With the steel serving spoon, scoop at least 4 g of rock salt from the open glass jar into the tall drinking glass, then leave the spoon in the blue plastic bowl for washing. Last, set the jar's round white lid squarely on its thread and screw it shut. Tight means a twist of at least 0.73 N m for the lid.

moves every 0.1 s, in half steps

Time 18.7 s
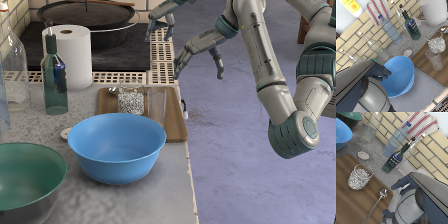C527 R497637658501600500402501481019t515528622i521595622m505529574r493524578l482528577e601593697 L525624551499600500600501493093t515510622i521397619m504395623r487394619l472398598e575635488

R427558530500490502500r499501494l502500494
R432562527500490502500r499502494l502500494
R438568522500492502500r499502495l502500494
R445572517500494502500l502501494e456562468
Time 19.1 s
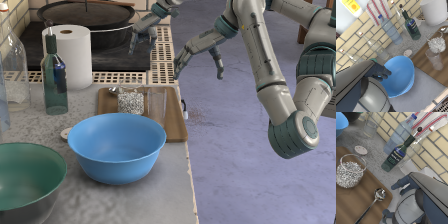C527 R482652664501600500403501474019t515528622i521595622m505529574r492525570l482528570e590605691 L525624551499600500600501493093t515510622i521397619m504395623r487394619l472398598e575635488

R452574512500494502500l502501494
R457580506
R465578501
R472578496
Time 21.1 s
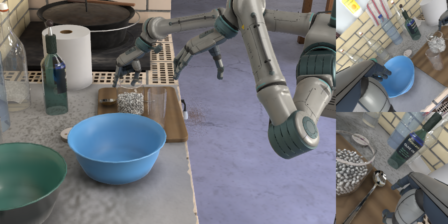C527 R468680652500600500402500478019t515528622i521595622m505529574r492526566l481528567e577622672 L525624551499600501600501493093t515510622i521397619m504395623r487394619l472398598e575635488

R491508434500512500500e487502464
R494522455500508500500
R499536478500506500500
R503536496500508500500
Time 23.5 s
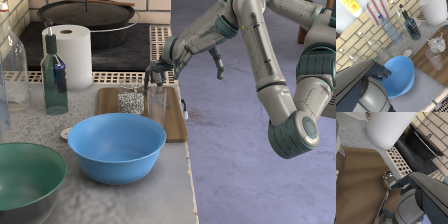C527 R493688655499600500444500583019t515528622i521595622m505529574r492526566l481529567e580599664 L525624551499600501600501493093t515510622i521397619m504395623r487394619l472398598e575635488

R508480497500512498500
R504468501500504498500
R502456502500496500500e512478514
R505444507500492500500
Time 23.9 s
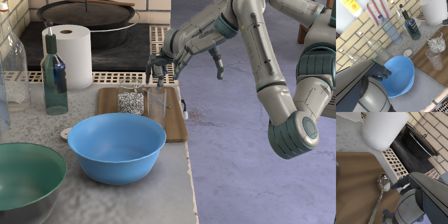C527 R494680656500600500446500584019t515528622i521595622m505529574r492526566l481529567e581595665 L525624550499600501600501493093t515510622i521397619m504395623r487394619l472398598e575635488

R510434516500494500500
R524434534493492505500
R539442552486490510500e566448580
R555452570478488513500e586456607
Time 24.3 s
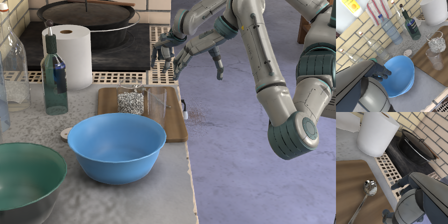C527 R500666664495600493440502580019t515528622i521595622m505529574r492526566l481529567e591584675 L525625550499600501600501493093t515510622i521397619m504395623r487394619l472398598e575635488

R562464577473484517500e603474617
R566470580471484518500e615496619
R566470578471484518500e624520614
R564470577471484520500e631542605
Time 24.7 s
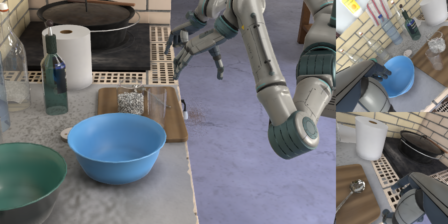C527 R514659681483594472430509571019t515528622i521595622m505529574r492526566l481529567e616583700 L525625550499600501600501493093t515510622i521397619m504395623r487394619l472398598e575635488

R564472579471484520500e631562591
R563472581471484520500e629580576
R563472581473484519500e621592557
R562474579473484519500
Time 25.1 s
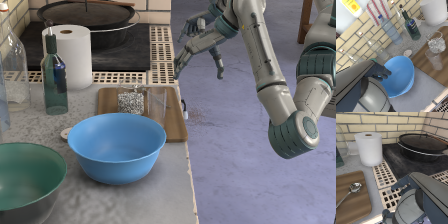C527 R527652698474583451421511560019t515528622i521595622m505529574r492526566l481529567e644599717 L525624551499600501600501493093t515510622i521397619m504395623r487394619l472398598e575635488

R557474572475484517500
R541482554482488514500
R526490534489492509500
R512496516494496503500
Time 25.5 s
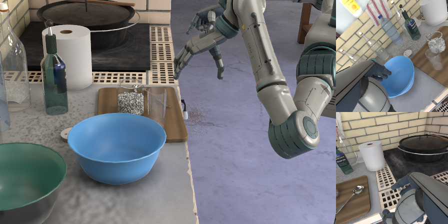C527 R535648708471574439415510552019t515528622i521595622m505529574r492526566l481529567e657612719 L525624551499600501600501493093t515510622i521397619m504395623r487394619l472398598e575635488

hold
hold
hold
Lt500486500i500513504m500513501r499500499l500511505
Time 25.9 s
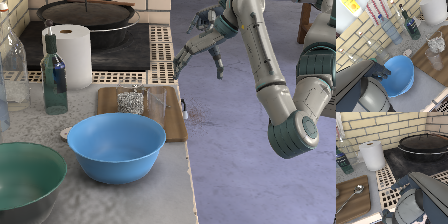C527 R535648708472573438415511552019t515528622i521595622m505529574r492526566l481529567e658613719 L525624551499600501600501493093t515509622i521397619m504395623r487394619l472399599e575635488

Lt499479502i500520504m500521501r499502500
Lt499474502i500520504m499518502r499504501l500510504
Lt499478500i500520501m499521498r500507501l501506502
Li500518500m500520497r500507501l501505502
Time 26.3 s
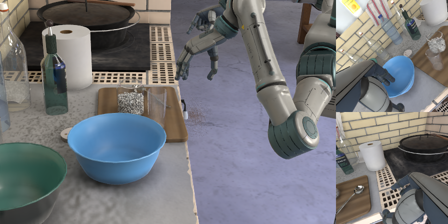C527 R535648708472573438415511552019t515528622i521595622m505529574r492526566l481529567e658613719 L525624551499600501600501493043t514481624i521423624m503422624r487400620l472411604e575635488

Lt501491498m501520495r501505500l501504502
Lt501494498m502519493r501506500l500501501
Lt501496499m501518492r501506500l500499500
Lm501517491r500507500
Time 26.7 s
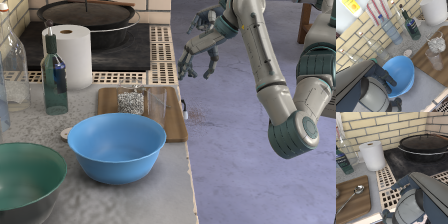C527 R535648708472573438415511552019t515528622i521595622m505529574r492526566l481529567e658613719 L525624551499600501600501493018t515473622i521432623m505446615r488408620l473413605e575635488

Lm500516489r500506499
Lm500515488
Lm500513487
Lm501512486r500501500
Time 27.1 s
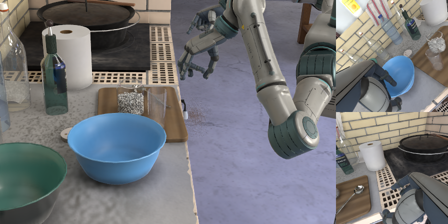C527 R535648708472573438415511552019t515528622i521595622m505529574r492526566l481529567e658613719 L525624551499600501600501493009t515472622i521432623m505465600r488413619l473413605e575635488

L498500500m500510486
L494500499495502503500m500506488
L486498498491506507500m500503491
L480496497486508510500m500501493
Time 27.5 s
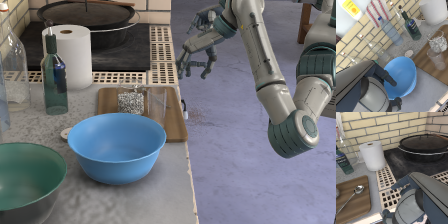C527 R535648708472573438415511552019t515528622i521595622m505529574r492526566l481529567e658613719 L523624550496600496599504490005t515472622i521432623m505473586r488413619l473413605e575634488

L472494496482510514500m500500493
L466492495477514517500m500499494
L460490497473516519500m500499494
L454488498467520522500m500498494
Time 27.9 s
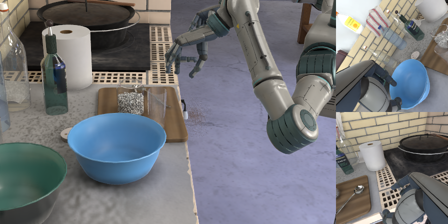C527 R535648708472574438415511552019t515528622i521595622m505529574r492526566l481529567e658613719 L514622549482596479597513478005t515472622i521432623m505472578r488413619l473413605e574631488

L450486499462522525500
L447480505458526527500
L442476510452528528500
L441472516447532531500
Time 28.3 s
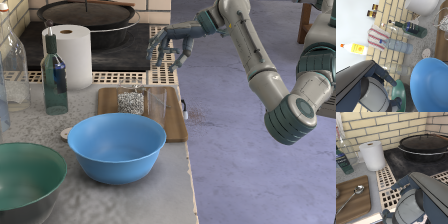C527 R535648708472574438415511552019t515528622i521595622m505529574r492526566l481529567e658613719 L501617549457578454586520453006t515472622i521432623m505471574r488413619l473413605e572625488

R500500502 L440470524443536533500
L441468534439538534500
L443466549433540535500
L447468563428544537500
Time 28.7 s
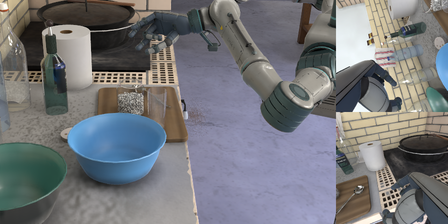C527 R535648709472574438415511552019t515528622i521595622m505529574r492526566l481529567e658613719 L487608557427537442564509424006t515472622i521432623m505471574r488413619l473413605e569618490

R500500500 L455472579426546538500
L465478594422550540500
L475486608420552539500
L487492621419556543500e475476523
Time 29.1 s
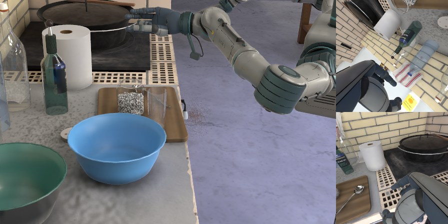C527 R535648708472574438415511552019t515528622i521595622m505529574r492526566l481529567e658613719 L480601580407483468536472411006t515472622i521432623m505471574r488413619l473413605e565610494

L504502636421560546500e472476526
L520514646423562546500e471466532
L538524651427566548500e472458539
L552538650429568547500
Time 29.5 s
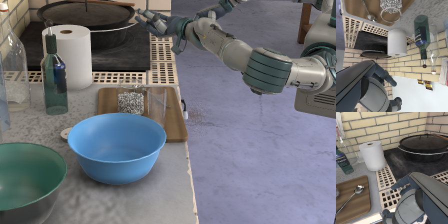C527 R535648708472574438415511552019t515528622i521595622m505529574r492526566l481529567e658613719 L486603613419449530515433427006t515472622i521432623m505471574r488413619l473413605e559602501

L561548644431568545500
L563556632434568541500
L557556615436566538500
L547556597439560532500
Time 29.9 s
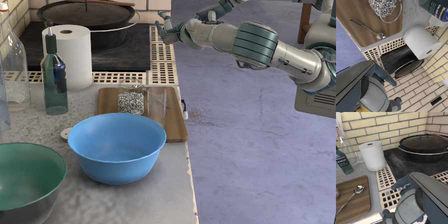C527 R535648708472574438415511552019t515528622i521595622m505529574r492526566l481529567e658613719 L500615643463459583511409461006t515472622i521432623m505471574r488413619l473413605e552592515

L543562581438556528500
L538568564436552526500e494444588
L532572547436548526500
L524574530432544525500
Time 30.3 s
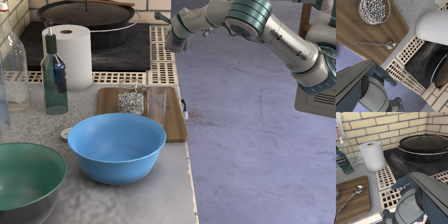C527 R535648708472574438415511552019t515528622i521595622m505529574r492526566l481529567e658613719 L509632656503501600523403501006t515472622i521432623m505471574r488413619l473413605e550580534

L518568515432540523500e510464590
L512560502434534523500e511474584
L503554492434530523500e515478585
L496542485436528524500e519480583
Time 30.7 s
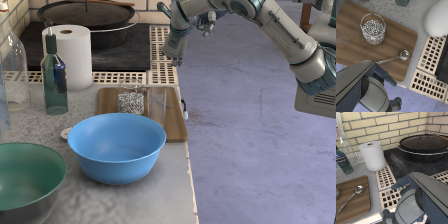C527 R535648708472574438415511552019t515528622i521595622m505529574r492526566l481529567e658613719 L511647656522551583545419538006t515472622i521432623m505471574r488413619l473413605e553573553

L491532481438524524500e521486580
L487520480442520524500e524490574
L485508480446516525500e525494568
L484498482448514523500e524498564
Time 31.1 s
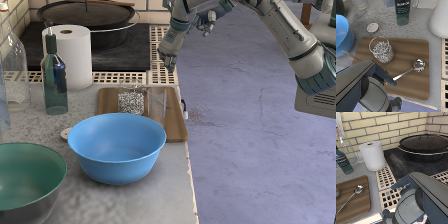C527 R535648709472574438415511552019t515528622i521595622m505529574r492526566l481529567e658613719 L508652650519584550564451559006t515472622i521432623m505471574r488413619l473413605e558571569

L484492484453512522500e524500558
L486488486459510521500e523502552
L487484490463508521500e522502545
L489480492469506518500e519504539
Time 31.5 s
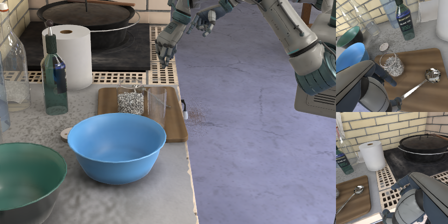C527 R535648709472573438415511552019t515528622i521595622m505529574r492526566l481529567e658613719 L504649646507597522574480564006t515472622i521432623m505471574r488413619l473413605e562571580

L491482495473506517500e518504533
L492482497478504513500e515504526
L496484499483502510500e511504522
L498490500487502508500e508504515
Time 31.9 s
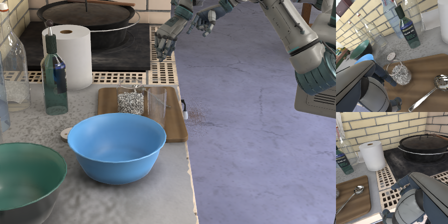C527 R535648709472573438415511552019t515528622i521595622m505529574r492526566l481529567e658613719 L503646645498600506577497564006t515472622i521432623m505471574r488413619l473413605e566572586

L498494500493502505500e505502509
hold
hold
L494512501500496500500
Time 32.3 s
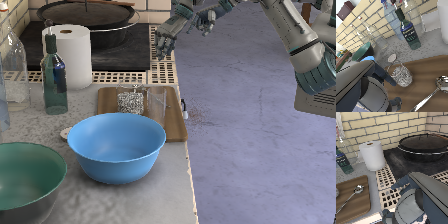C527 R535648708472573438415511552019t515528622i521595622m505529574r492526566l481529567e658613719 L502646645497600504577500564006t515472622i521432623m505471574r488413619l473413605e566572587

L489528507500492500500
L480552515500486500500
L473572521500482500500
L471586520500480502500e472574545
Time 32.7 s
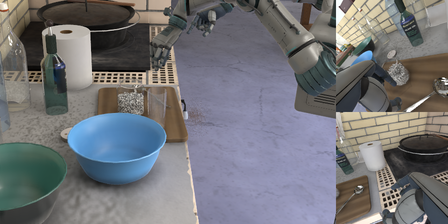C527 R535648709472574438415511552019t515528622i521595622m505529574r492526566l481529567e658613719 L497658648497600504569500572006t515472622i521432623m505471574r488413619l473413605e563581594

L473588517500482502500e472576539
L480588511500486500500e477572533
L489580509500492500500e483562524
L495562505500496502500
